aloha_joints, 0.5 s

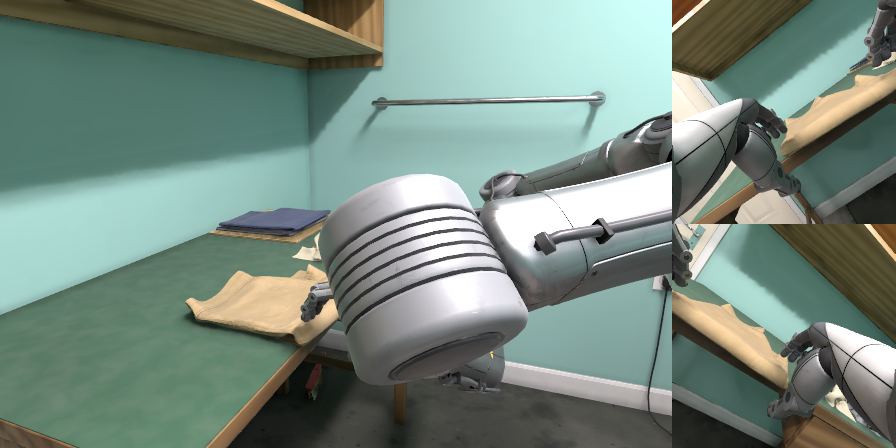R joints 56 45 -90 126 -19 -93 104, 601 -88 835, 60 0 -80, 80 1 60, 75, tips 11 5 134, 25 96 135, 6 97 135, -12 97 131. L joints 72 56 -113 128 -22 -86 123, 598 136 833, 62 -5 -78, -78 6 -62, 75, tips 11 -5 134, 25 -96 136, 7 -96 135, -11 -97 131. Torso joints 610. Base. Camera 333 721 1171, 40 -88 -25, -91 -41 -1
[1.250, 0.976, -1.966, 2.242, -0.383, -1.499, 2.151, 0.72, 0.011, -0.005, 0.134, 0.025, -0.096, 0.136, 0.007, -0.096, 0.135, -0.011, -0.097, 0.131, 0.985, 0.782, -1.576, 2.193, -0.328, -1.621, 1.808, 0.72, 0.011, 0.005, 0.134, 0.025, 0.096, 0.135, 0.006, 0.097, 0.135, -0.012, 0.097, 0.131, 0.610, 0.000, 0.000, 0.000]

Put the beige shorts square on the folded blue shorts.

[1.211, 0.923, -1.958, 2.120, -0.423, -1.465, 2.188, 0.72, 0.011, -0.006, 0.134, 0.024, -0.097, 0.136, 0.006, -0.096, 0.135, -0.011, -0.097, 0.131, 0.960, 0.752, -1.606, 2.067, -0.413, -1.556, 1.872, 0.72, 0.011, 0.005, 0.134, 0.025, 0.097, 0.135, 0.006, 0.097, 0.135, -0.012, 0.097, 0.131, 0.609, 0.000, 0.000, 0.000]
